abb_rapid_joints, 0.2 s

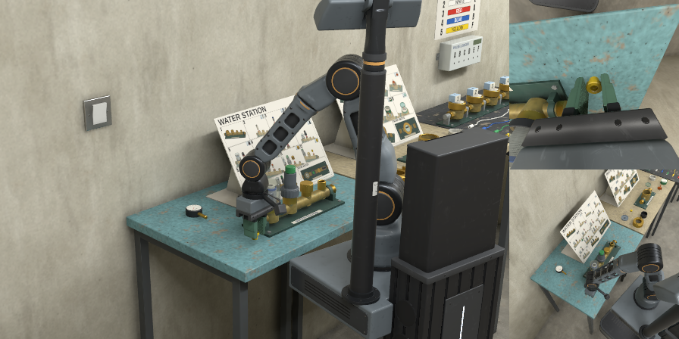R joints -39 11 132 0 37 22, 315 209 50, 0 1 -100, -29 96 0, 24. Torso joints 481. Camera -1162 1212 885, 78 -53 -35, -56 -83 0
MoveAbsJ [-39.2,11.3,131.6,0.2,36.9,22.0], vmax, fine, tool0;
g_MoveTo 23.8;
Set_torso [480.9];

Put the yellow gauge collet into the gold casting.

MoveAbsJ [-33.4,3.4,135.5,0.2,41.0,16.7], vmax, fine, tool0;
g_MoveTo 16.0;
